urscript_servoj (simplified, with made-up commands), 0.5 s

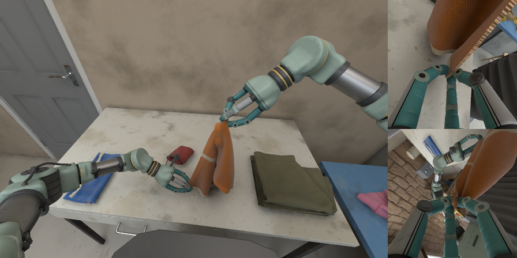R joints 88 37 -71 94 -81 89 1, 480 -43 1200, -20 72 -67, -89 -42 -19, 1, tips 0 -5 146, 4 11 147, -8 -1 146. L joints 52 41 -83 84 -66 54 -130, 445 66 854, -12 -84 -52, -50 -41 77, 0, tips 0 4 148, 11 -9 148, -4 -5 148. Torso joints 448. Base. Head 6 42. Camera 110 9 1490, 74 8 -67, 10 -99 0
right: servoj([1.5432, 0.6521, -1.2395, 1.6367, -1.4146, 1.5613, 0.0119])
right: rq_move(253)
right: set_thumb([0.000, -0.005, 0.146])
right: set_index([0.004, 0.011, 0.147])
right: set_middle([-0.008, -0.001, 0.146])
left: servoj([0.9048, 0.7115, -1.4547, 1.4692, -1.1594, 0.9471, -2.2732])
left: rq_move(255)
left: set_thumb([0.000, 0.004, 0.148])
left: set_index([0.011, -0.009, 0.148])
left: set_middle([-0.004, -0.005, 0.148])
set_torso([0.448])
set_base([0.000, 0.000, 0.0000])
set_head([0.1042, 0.7327])

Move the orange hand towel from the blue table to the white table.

right: servoj([1.5494, 0.6618, -1.2430, 1.6403, -1.4160, 1.5729, 0.0068])
right: rq_move(189)
right: set_thumb([0.000, 0.021, 0.128])
right: set_index([-0.025, -0.014, 0.117])
right: set_middle([0.026, -0.014, 0.117])
left: servoj([0.9533, 0.7675, -1.4740, 1.5199, -1.1935, 0.9606, -2.2281])
left: rq_move(178)
left: set_thumb([0.000, -0.027, 0.125])
left: set_index([-0.024, 0.014, 0.116])
left: set_middle([0.029, 0.017, 0.115])
set_base([0.000, 0.000, 0.0002])
